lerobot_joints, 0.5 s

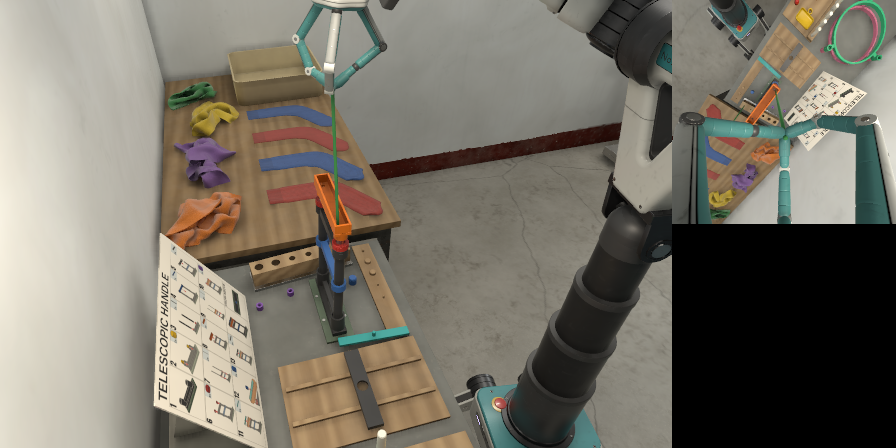R joints 116 36 -90 105 110 -96 52, 555 -104 611, 10 3 -99, 95 30 10, 1, tips 0 -5 166, 6 5 166, -6 5 166. Torso joints 529. Base. Camera 610 594 951, -6 -76 -65, -100 10 -2
{"j1.pos": 116.4, "j2.pos": 36.1, "j3.pos": -90.0, "j4.pos": 104.6, "j5.pos": 109.5, "j6.pos": -96.1, "j7.pos": 52.1, "grip.pos": 1, "thumb_x.pos": 0.0, "thumb_y.pos": -5.3, "thumb_z.pos": 166.2, "index_x.pos": 6.2, "index_y.pos": 4.5, "index_z.pos": 166.4, "middle_x.pos": -6.5, "middle_y.pos": 4.5, "middle_z.pos": 166.1, "t1.pos": 529.1, "forward.pos": 0.0, "left.pos": 0.0, "turn_left.pos": 0.0}

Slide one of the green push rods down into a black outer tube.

{"j1.pos": 116.5, "j2.pos": 36.1, "j3.pos": -89.8, "j4.pos": 104.5, "j5.pos": 109.7, "j6.pos": -96.3, "j7.pos": 52.0, "grip.pos": 0, "thumb_x.pos": 0.0, "thumb_y.pos": -0.6, "thumb_z.pos": 164.1, "index_x.pos": -2.8, "index_y.pos": -0.2, "index_z.pos": 161.1, "middle_x.pos": 3.0, "middle_y.pos": 0.2, "middle_z.pos": 161.1, "t1.pos": 529.1, "forward.pos": 0.1, "left.pos": -0.2, "turn_left.pos": 0.0}
